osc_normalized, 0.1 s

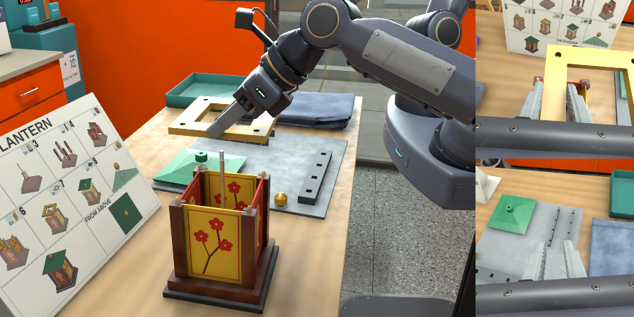R 351 -278 348, 71 2 -71, 3 -100 0, 24. L 547 343 313, 69 -14 -71, -19 -98 0, 31. Base. Camera 480 995 582, 5 -89 -45, -100 -6 -1

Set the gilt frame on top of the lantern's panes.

[0.000, 0.000, 0.000, 0.000, 0.000, 0.000, 0.57, 0.018, 0.070, -0.020, -0.001, 0.003, 0.007, 0.64, 0.000, 0.000, 0.000]
